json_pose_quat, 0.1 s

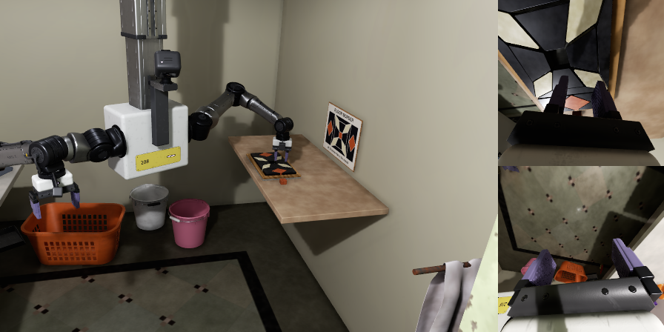R 379 -493 1047, 0 0 -100, 0 -100 0, 94. L 183 643 887, 0 0 -100, 73 69 0, 41. Base. Camera 1489 -775 1636, -68 62 -39, 66 75 6
{"right": {"position": [0.379, -0.493, 1.047], "rotation": [0.001, 1.000, 0.001, 0.000], "gripper": 0.094}, "left": {"position": [0.183, 0.643, 0.887], "rotation": [0.000, 0.395, 0.919, 0.002], "gripper": 0.041}, "base": [0.000, 0.000, 0.000]}

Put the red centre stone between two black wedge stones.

{"left": {"position": [0.202, 0.628, 0.886], "rotation": [0.000, 0.473, 0.881, 0.002]}}
